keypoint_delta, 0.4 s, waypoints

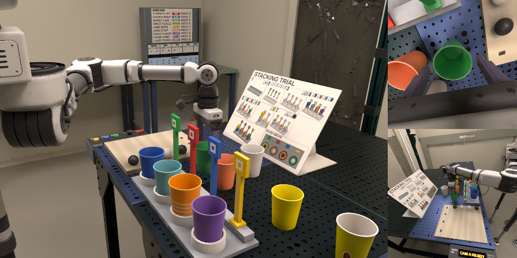R 43 392 941, 0 100 0, -42 0 91, 90. Base. Camera 492, 0 35 94, 100 -1 0

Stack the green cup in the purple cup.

R500509500491500519509500481 B500500500
